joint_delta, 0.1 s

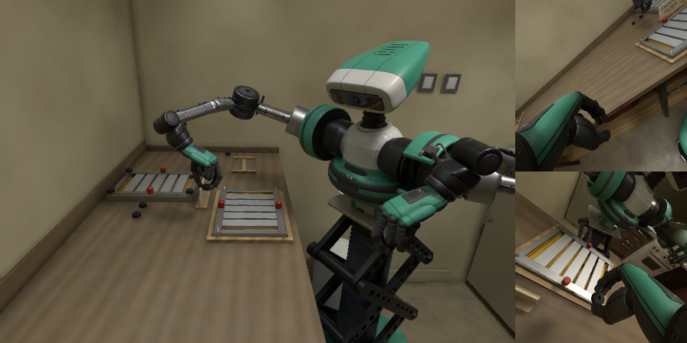R joints -55 140 60 70 144 -105 -120, 496 -240 146, 0 1 -100, -84 54 1, 20, tips 16 28 124, 24 63 125, 6 64 125, -10 42 56, -22 41 51. L joints 96 115 -59 140 113 -70 0, 328 307 195, -1 0 -100, -88 48 1, 16, tips 15 -31 125, 23 -62 126, 7 -62 126, -10 -40 66, -21 -39 59. Torso joints 211. Base. Camera 850 633 573, -49 -79 -38, -86 52 3

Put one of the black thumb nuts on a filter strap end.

R499497499498499498495485t501515496i499494498m501493497r499500500l501499501 L499494505503497498510501t500500500i500500500m500500500r500500500l500500499 B504544501
